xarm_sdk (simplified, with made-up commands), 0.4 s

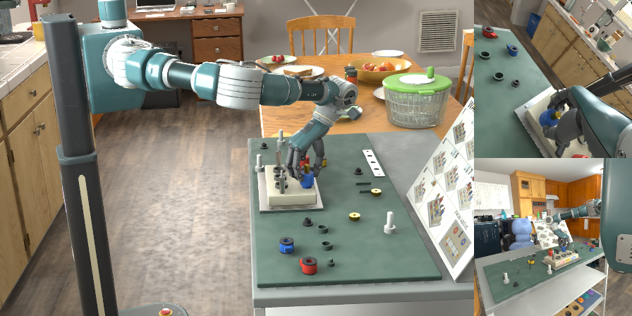R 436 -385 889, 0 0 -100, -100 -6 0, 31, tips 15 23 125, 24 68 126, 7 69 126, -10 40 66, -21 39 60. Base. Camera -216 -1800 1548, 29 88 -36, 94 -33 -5
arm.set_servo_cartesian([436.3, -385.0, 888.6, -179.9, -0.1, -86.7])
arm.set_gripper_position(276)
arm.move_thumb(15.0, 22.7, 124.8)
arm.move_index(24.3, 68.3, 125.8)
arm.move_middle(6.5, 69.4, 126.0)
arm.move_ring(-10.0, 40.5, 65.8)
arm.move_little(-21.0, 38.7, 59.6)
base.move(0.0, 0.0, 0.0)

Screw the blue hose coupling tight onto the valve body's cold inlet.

arm.set_servo_cartesian([436.1, -385.1, 887.3, -180.0, -0.1, -119.5])
arm.set_gripper_position(121)
arm.move_thumb(16.6, 40.7, 120.4)
arm.move_index(22.9, 61.0, 123.1)
arm.move_middle(5.7, 60.0, 122.3)
arm.move_ring(-10.0, 40.5, 62.8)
arm.move_little(-20.0, 38.9, 56.1)
